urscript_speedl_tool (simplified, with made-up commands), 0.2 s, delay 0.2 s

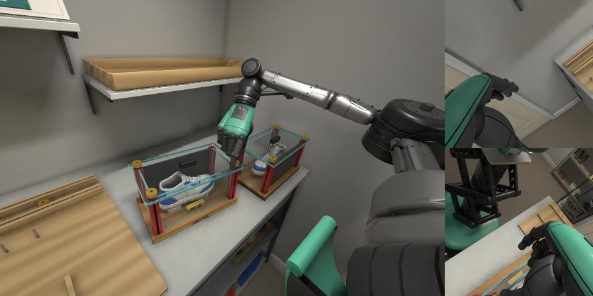R 64 275 411, 1 100 1, -38 2 -92, 43, tips 15 8 125, 15 88 125, 6 43 74, -9 40 66, -21 39 59. L -575 74 -86, 0 100 0, 66 0 -75, 96, tips 15 12 123, 21 -106 124, 4 -106 125, -13 -107 122, -28 -104 102. Base. Head -42 26. Camera 495, 4 52 85, 100 -9 0

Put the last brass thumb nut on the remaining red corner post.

right: speedl(in_tool([0.015, 0.034, -0.020, 0.00, 0.00, 0.00]), a=5)
right: rq_move(180)
right: set_thumb([0.002, -0.008, -0.002])
right: set_index([0.003, -0.007, -0.002])
right: set_middle([0.000, 0.000, 0.000])
right: set_ring([0.000, 0.000, 0.000])
right: set_little([0.000, 0.000, 0.000])
left: speedl(in_tool([0.000, 0.000, 0.000, 0.00, 0.00, 0.00]), a=5)
left: rq_move(0)
left: set_thumb([0.000, 0.000, 0.000])
left: set_index([0.000, 0.000, 0.000])
left: set_middle([0.000, 0.000, 0.000])
left: set_ring([0.000, 0.000, 0.000])
left: set_little([0.000, 0.000, 0.000])
set_base([0.000, 0.000, 0.00])
set_head([0.00, 0.00])
